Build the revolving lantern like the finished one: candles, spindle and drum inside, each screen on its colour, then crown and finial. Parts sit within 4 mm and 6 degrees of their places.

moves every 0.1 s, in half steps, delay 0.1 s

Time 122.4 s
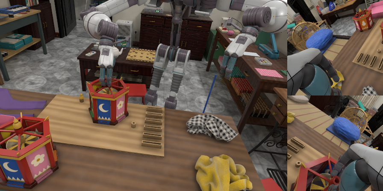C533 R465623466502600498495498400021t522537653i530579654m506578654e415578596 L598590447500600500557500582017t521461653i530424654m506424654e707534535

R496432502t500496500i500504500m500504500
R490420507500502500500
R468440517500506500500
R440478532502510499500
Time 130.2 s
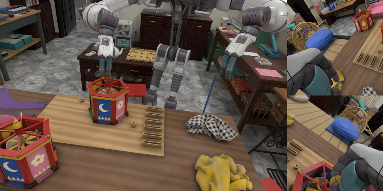C533 R465611466500600500495500400014t521541653i530578655m506574654e414572593 L598590447500600500557500582017t521461653i530424654m506424654e707534535

R496506502494500496500
R495514504490500492500
R496524506492500493500
R499528503
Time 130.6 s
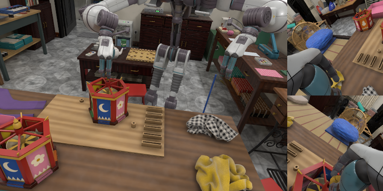C533 R465613466502600497495497400014t521541653i530578655m506574654e414574596 L599590447500600500557500582017t521461653i530424654m506424654e707534535

R500528500
R500530500
R502516499
R500506500
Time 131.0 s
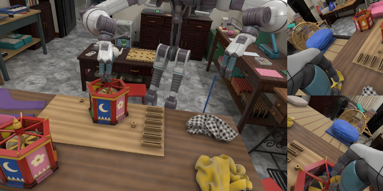C533 R465618466504600495495496400014t521541653i530578655m506574654e414577598 L599590447500600500557500582017t521461653i530424654m506424654e707534535

hold
Rt503513496i499489496m500497499
hold
Rt501507499i500495499m500499500
